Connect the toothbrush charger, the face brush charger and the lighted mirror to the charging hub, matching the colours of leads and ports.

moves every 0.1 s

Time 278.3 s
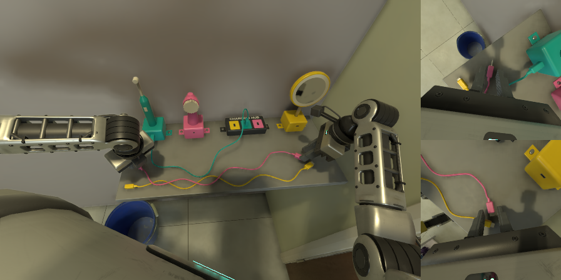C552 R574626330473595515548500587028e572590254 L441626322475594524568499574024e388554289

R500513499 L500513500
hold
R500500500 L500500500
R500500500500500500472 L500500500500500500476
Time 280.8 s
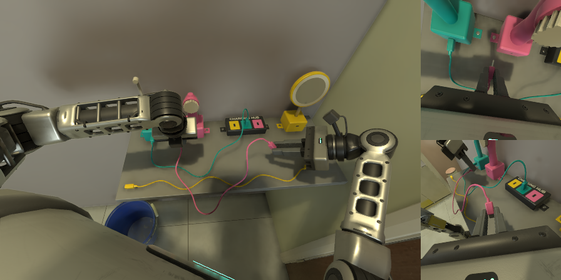C552 R544608325418548531535500594015e560598245 L476616337497594534600500509012e406565303

R494498498502499504500 L509506510
hold
hold
hold
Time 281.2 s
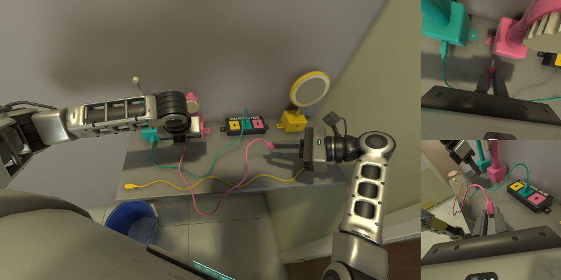C552 R543608325416545531535500594015e559598244 L478617339497594534600500509012e409567304

R500500501
hold
hold
hold
L510505503
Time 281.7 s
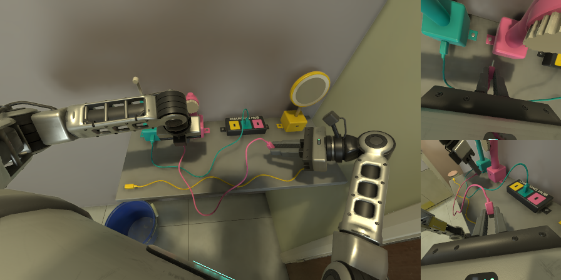C552 R543608325417545531535500594015e559598244 L478617339497594534600500510012e409567304

L519509507
L519509510
L513506511501500501500
L506503508
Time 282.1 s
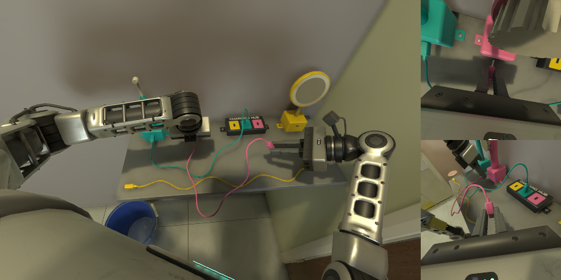C552 R543608325417545531535500594015e559598244 L485621343496594534600500510012e416570307

L502501505
L500499504
L500499504
L500499505
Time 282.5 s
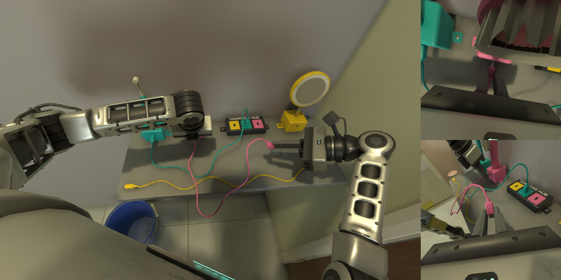C552 R543608325417545531535500594015e559598244 L485621344496594534600501510012e417570307

L499499507
L499499508
L499499509
Le499496503
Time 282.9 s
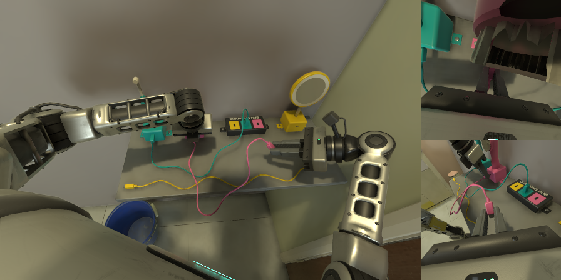C552 R543608325417545531535499594015e559598244 L485621346496594533600501509012e418570308

hold
hold
hold
L499500509
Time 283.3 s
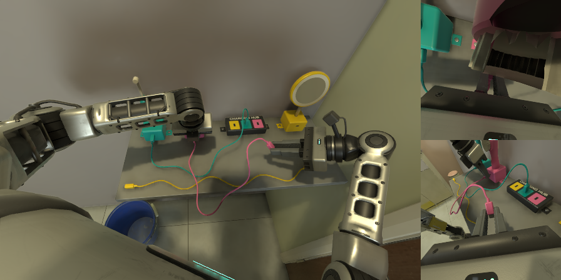C552 R543608325417545531535499594015e559598244 L485621346496594533600501509012e418569308

L499500513
L498500516
L498500518
L498500519
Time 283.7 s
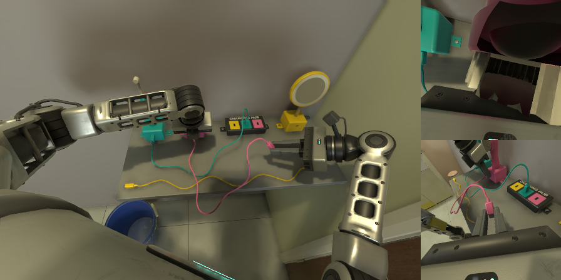C552 R543607325417545531535499594015e559598245 L485621348496595532600501509012e418569309

L498501518
hold
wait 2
L499500510
L499500505
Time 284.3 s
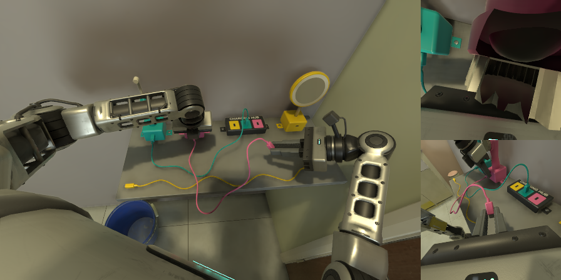C552 R543607325417545531535499594015e559598245 L485621348496594533600501509012e418569309

L500500502
L500500499
L500500499
hold
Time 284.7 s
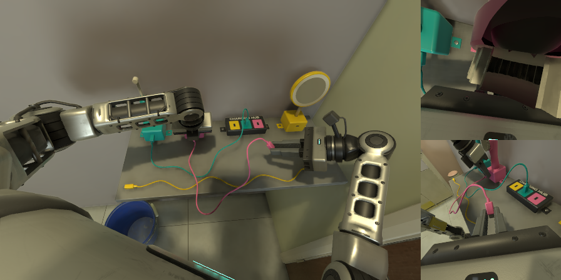C552 R543608325417545531535500594015e559598244 L485621347496594535600500510012e418569308

hold
L500500498500500500515
hold
hold
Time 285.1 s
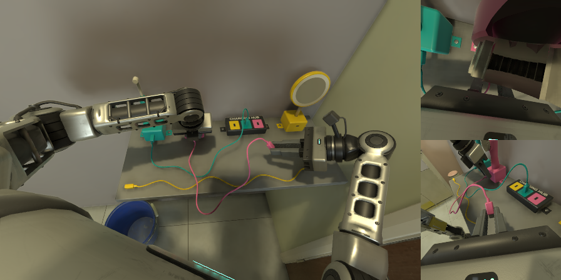C552 R543608325417545531535500594015e559598244 L485621347496594535600500510027e418569308

hold
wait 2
L500489494
L503478487500501499500
L513474481500503494500
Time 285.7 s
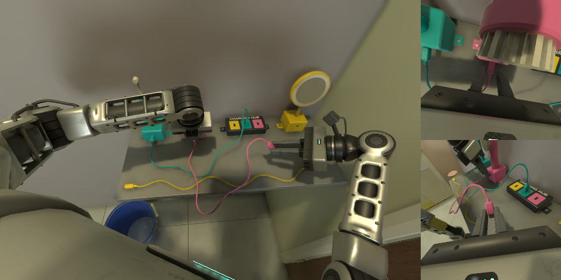C552 R543608325417545531535500594015e559598244 L485616344497594535600500509027e417568308

L524478476500505489500
L532484477501506486500
L537489480501507484500e503505498
L538492483501508483500e502505497
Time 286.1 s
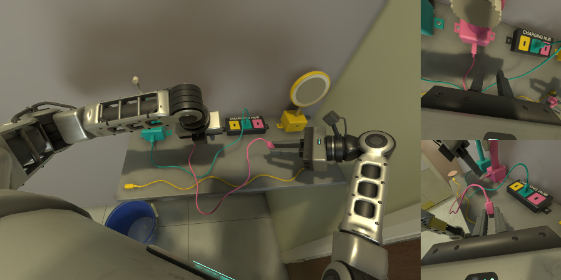C552 R543608325417545531535500594015e559598244 L498609335518592535598480500027e417570307

L538494484501508482505
L538494485501508482500
L537494485501508483500
L537493484501508483500
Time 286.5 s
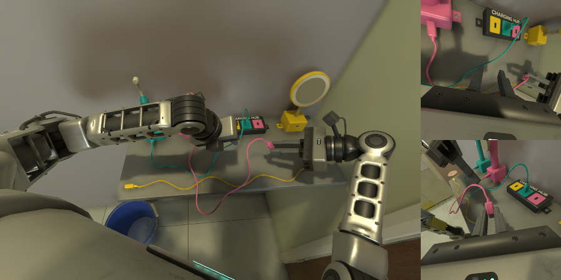C552 R543608325417545531535500594015e559598244 L515606328545583533589456489032e419574305

L537493484501507482500
L536493485501507482500
L533493485502507484500e506510494
L527494488502506487500
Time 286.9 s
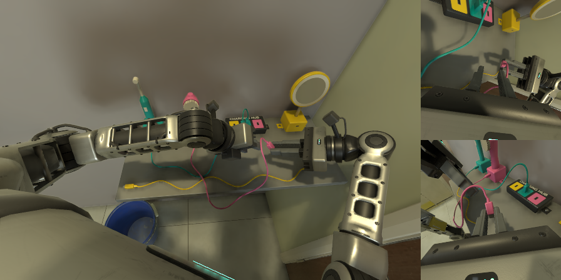C552 R543608325417545531535500594015e559598244 L530603321568568529573435479032e422579302

L519496492501504490500
L510498495500503495500
hold
hold
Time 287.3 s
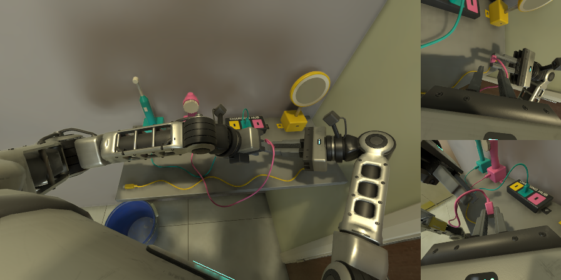C552 R543608325416545531535500594015e559598244 L535602319575561526566429475032e423581301

L500500500
hold
hold
L506502509499499500496
L512503517497498500500
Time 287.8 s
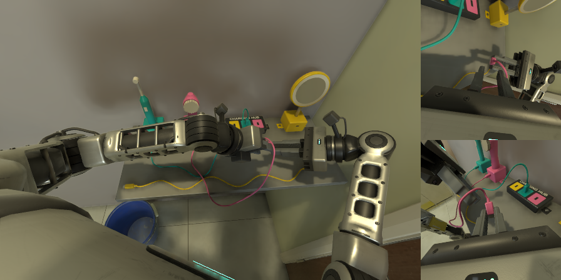C552 R543608325417545531535500594015e559598244 L536602321575561526566429476028e424581301

L515506518
L514507513
L508505507
hold
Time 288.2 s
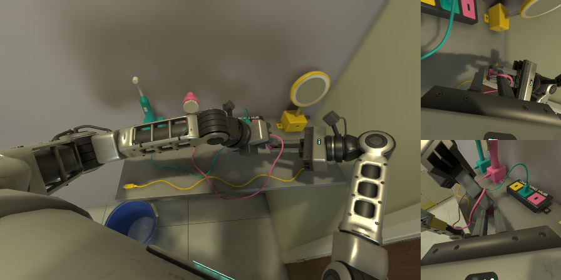C552 R543608325417545531535500594015e559598244 L542605326574562526567429478028e430582303

hold
L500500500500500500472
hold
hold
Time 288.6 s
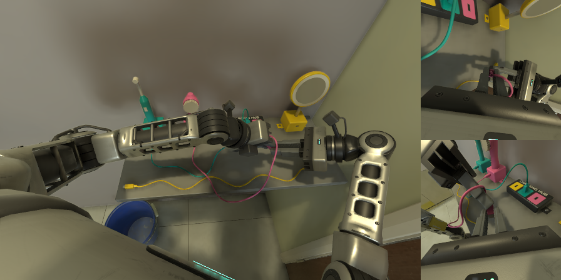C552 R543608325417546531535500594015e559598244 L542605326574562526567429478010e430581303

L500500500
hold
hold
hold
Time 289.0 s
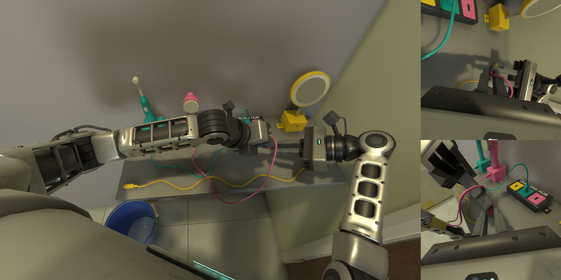C552 R543608325417546531535500594015e559598244 L541605326574562526567429478010e430581303

hold
hold
hold
R500500500500500500517
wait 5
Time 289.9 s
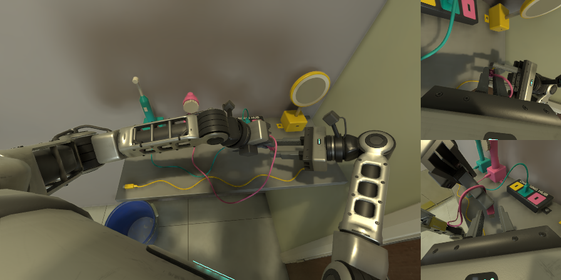C552 R543608325417546531535500594032e559598244 L542605326574562526567429478010e430582303

R510494496e515500495 L494495506501499502500
R521489492501500499500e529499491 L488491513501497506500
R525491490503498494500e532498489 L492490520501494511500
R522497491505497489500e525498490 L500492523502492514500
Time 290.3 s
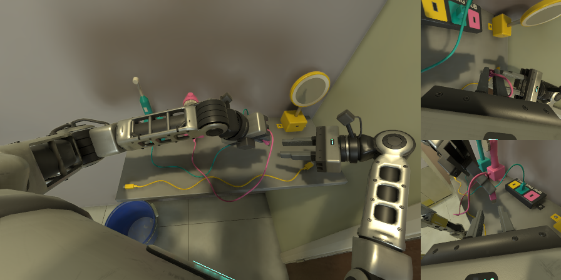C552 R550605322418548531534497594032e568598241 L538602331568568530574435480010e431579306

R517502493507497485500 L504493524503492516500
R513505494507497483500 L504493524503492517500
R510506495507496483500 L503493524503491517500
R509507496507496483496 L503493524503491517500
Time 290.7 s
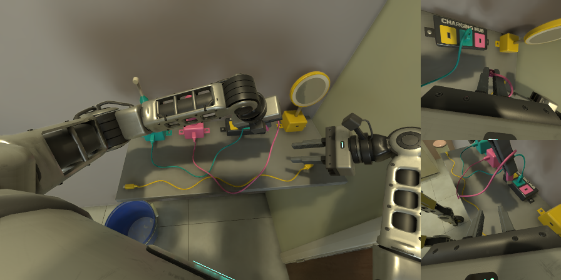C552 R556606319430563533526480594032e574597237 L540599342545580540589456488010e446573313

R509507496507497483500 L504493524502491517500
R508507496507497483500 L504493523502492517500
R508506496507496484500 L503494523503492517500e536477508
R509506497508496484500 L503496523503492516500e535477505
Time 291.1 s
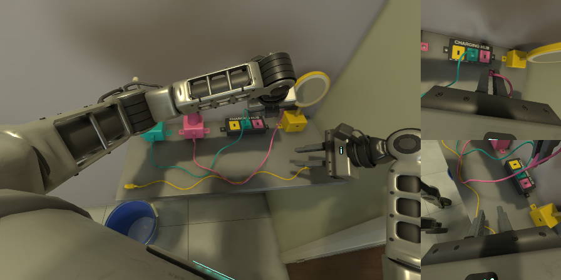C552 R560609318445575537514464592028e577598233 L541596352518587546598481499010e462564318

R509506497508496483500 L503500522503492514500
R509506497507497483500 L502506519502494512500
R509505497507497483500 L501517515501496508500
R509505497507497483500 L500528511501498504500
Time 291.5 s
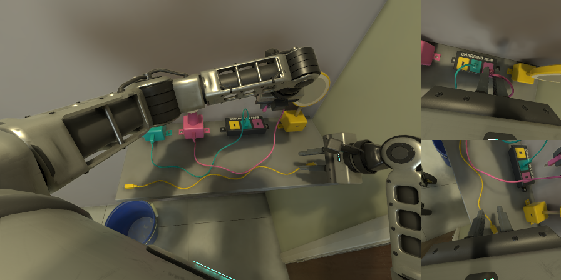C552 R564612316463582544498452588028e580598228 L542599360497587549600498508010e474558317

R509505497508496483500 L500530507501499502500
R509505497507496484500 L500526505
R509505497507497484500 L500514502
R508504497507497485500 L500505500
